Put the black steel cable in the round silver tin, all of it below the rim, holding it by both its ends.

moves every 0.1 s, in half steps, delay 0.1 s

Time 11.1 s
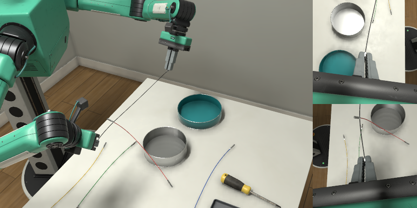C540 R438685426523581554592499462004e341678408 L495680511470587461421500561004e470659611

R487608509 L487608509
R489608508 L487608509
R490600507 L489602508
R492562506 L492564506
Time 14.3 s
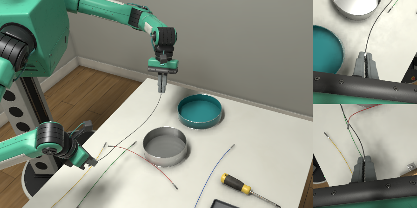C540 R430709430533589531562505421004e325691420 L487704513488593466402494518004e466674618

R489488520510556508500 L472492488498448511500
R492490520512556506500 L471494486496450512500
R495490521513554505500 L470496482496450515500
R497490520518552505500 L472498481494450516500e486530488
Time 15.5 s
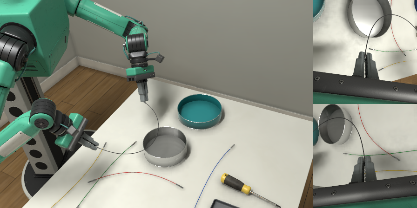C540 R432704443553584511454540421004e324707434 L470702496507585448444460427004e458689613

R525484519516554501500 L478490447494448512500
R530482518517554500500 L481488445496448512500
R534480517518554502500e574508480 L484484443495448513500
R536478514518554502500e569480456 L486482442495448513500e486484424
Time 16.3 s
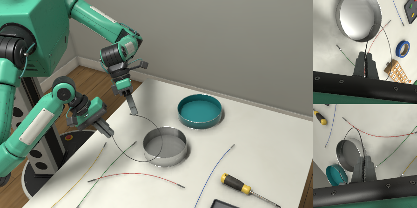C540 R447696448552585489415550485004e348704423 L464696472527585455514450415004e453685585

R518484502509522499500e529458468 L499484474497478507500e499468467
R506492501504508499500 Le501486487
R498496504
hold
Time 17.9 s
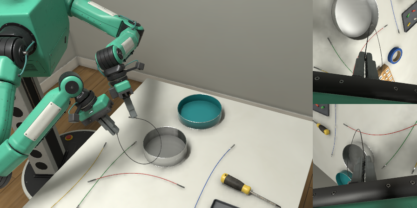C540 R450694448550586486413550499004e354695415 L464694467530585458527450418004e456672579

Le527422510
L497496502e522422507
Le517420503
R502492503e509488491 L501490504e510430500
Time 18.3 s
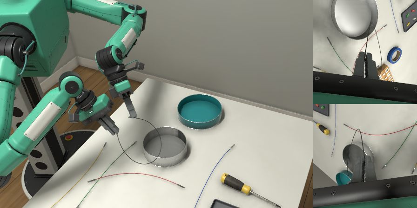C540 R450694448550586486413550499004e354695415 L464694467530585457527449418004e462656582

R511478512500494503500e524458471 L505476511503496500500e507442500
R521468519501488504500e538440464 L511468519505492504500e505454504
R526468526502486506500e549452473 L516468526505492507500e506468508
R530474528505486507500e556470485 L520474528503492508500
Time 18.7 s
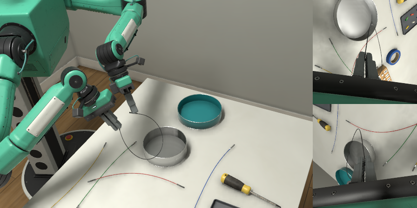C540 R453690450548587489413548495004e359688411 L466690469530587460531452418004e464643583

R533482533507486507500e552470488 L522482531504492509500
R535490532511488509500e550472492 L523490533504492512500
R533496533512486511500 L523498533503490515500
R533504533515484511500 L522506531500490517500
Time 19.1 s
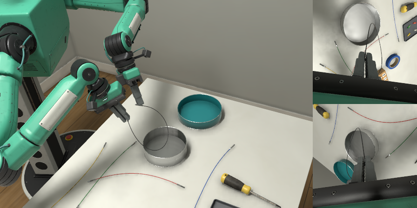C540 R460687456543590498410543490004e370681408 L471687475525590464540457419004e466641587

R532514531518484512500 L520514528499490523500
R526522526519490516500e535516515 L517522520500490524500
R518524515518504519500e527494503 L511526509502484528500
R514526502518518522500e521494502 L508526497505478528500
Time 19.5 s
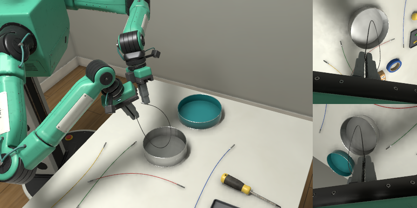C540 R467691461533593513407535487004e379684411 L475690480513593466552464423004e467645591

R512528499519524523500e520506508 L504530492506476530500
R511534502519524523500e518500505 L506536491503476529500
R512542504518524522500e511498502 L507544493503476529500
R514550502518526522500 L509552491502474528500
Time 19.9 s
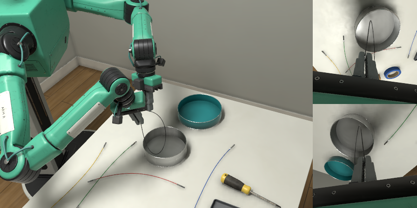C540 R470698461520596522402519506004e383683411 L477698478498595470571481432004e465651587

R512562504518528522500 L506562491504472527500
R511570505515528521500 L504570492504472524500
R506570505511524519500 L501570494506476523500
R503564505508522519500 L500566497507480520500
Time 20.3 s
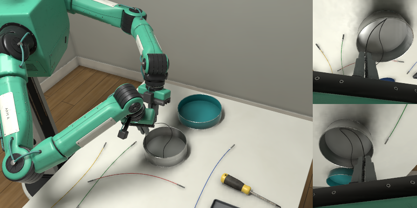C540 R473712462510595530404502527004e384687414 L478711475485595472585498447004e461659582

R502552503507518517500 L499554498507484517500
R502542503506512513500 L497544500505488514500
R501534502504504509500 L497534500504494509500
R500530503503500505500 L498528501502500506500
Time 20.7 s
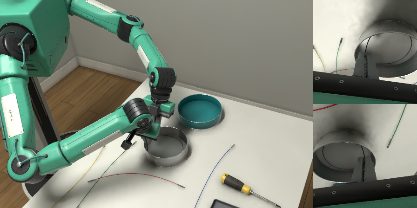C540 R473723462503594535408490537004e385692417 L479722475477594474590510457004e457665576

R500526503502498503500 L497526502501504504500
R498528501501496502500 L498528504
R498528501500496503500 L500528503501502502500
R498524501 L498524501
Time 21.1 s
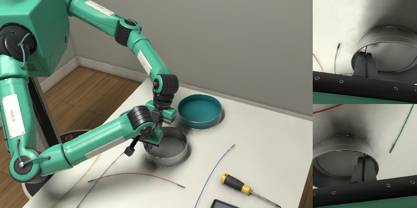C540 R473729462500593536407486535004e385694418 L479729475474593475589513455004e454668573

R498512501500500500500
hold
hold
hold
hold
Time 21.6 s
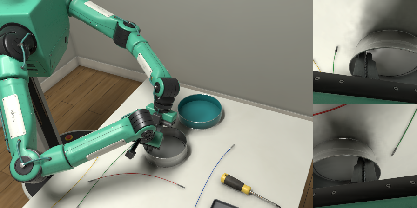C540 R473731462499593536407486534004e385695419 L479731474473593476588514455004e453669571

L498498504
hold
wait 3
R498498501500500500511 L500498503500500500511
hold
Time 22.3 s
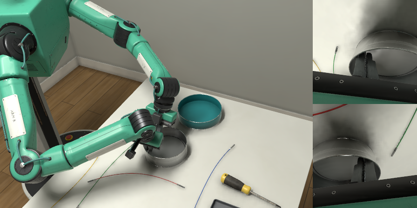C540 R473731462499593536407486534004e385695419 L479731474473593476588514455004e453669572

hold
hold
R500496503 L497496502
R503482500 L501482502
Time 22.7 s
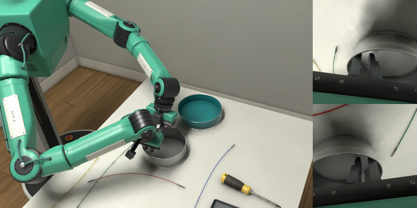C540 R473732462499593536407486534015e385695419 L479731474473593476588514455015e453669571

R508464497499500498500 L507464500499502498500
R507442495497498495500 L508442501498502494500
R500428493494498492512 L505428507498502490512
R485420486490496485500 L502418523497502482500
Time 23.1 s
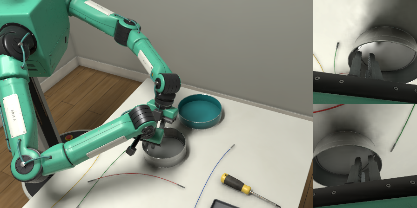C540 R475725461500593535407487534015e387693418 L480725474474594476588512454015e455665572

R467420477483496480518e465464468 L497418541497504475518
R457428469479496478500 L495428552495504469500
R455440468480496475511 L494438558494504467511
R456452465482494474500 L496450557494506467500
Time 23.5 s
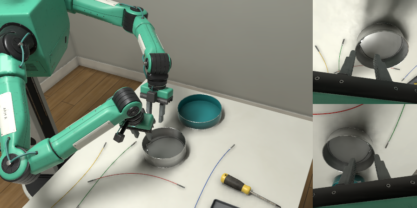C540 R470709457512596525405503532039e380685412 L480709481490596474588496452038e464658586

R456460465482492474510 L497458556495508469510
R460468472484494477500 L497468548493508473500
R467476477488494479500e432426472 L497476541494506477500
R475482481490494482500e438432478 L498482536493506480500
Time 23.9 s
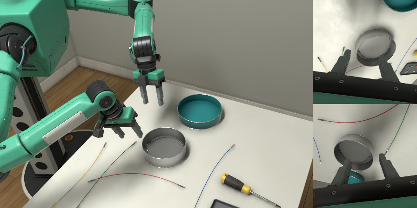C540 R461701449529595514407525526060e364672403 L480700492510595469582475449060e469652602

R481486487494494487500e456460489 L498486526495504486500
R489492495497498492500e482490498 L498492514e499506513
R497498500499500498500
hold
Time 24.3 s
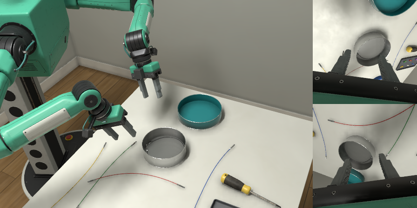C540 R457698447538592510409535521060e354662401 L479698497519592465578465448060e471650609

hold
hold
hold
hold
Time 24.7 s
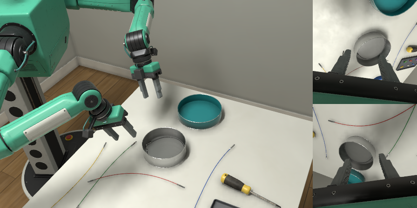C540 R458698446537592510409535521060e355662401 L479698497518592466578465448060e471651609

R496498501
hold
hold
R497496502
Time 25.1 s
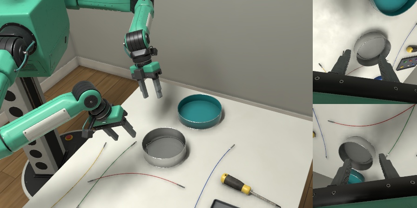C540 R457699446537592510409535521060e354662401 L479698497518592466578465448060e471651609

hold
hold
hold
hold
